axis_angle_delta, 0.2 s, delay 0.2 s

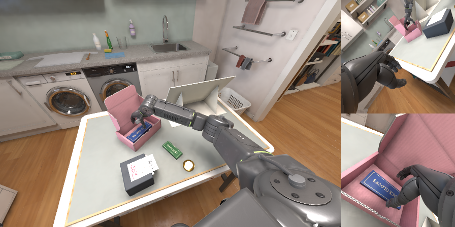R 628 -105 893, 1 -1 -100, 89 45 0, 68, tips 12 -1 105, 20 80 105, 6 80 105, -8 33 56, -18 33 50. L 347 352 950, 21 -15 -97, -79 55 -26, 28, tips 12 -19 105, 18 -60 105, 3 -60 105, -10 -60 103, -23 -62 91. Base. Head -28 42. Camera 127 -38 1403, 65 -35 -67, -47 -88 0

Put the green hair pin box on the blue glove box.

right position: -8.0 -4.1 3.3; rotation: 0.04 0.04 1.00 8.4; gripper: 6.8; thumb: 0.0 0.0 0.0; index: 0.0 0.0 0.0; ring: 0.0 0.0 0.0; little: 0.0 0.0 0.0
left position: 0.0 0.0 0.0; rotation: 0.97 -0.22 0.07 0.1; gripper: 2.8; thumb: 0.0 0.0 0.0; index: 0.0 0.0 0.0; middle: 0.0 0.0 0.0
base: 0.0 0.0 0.0
head: 0.1 0.0
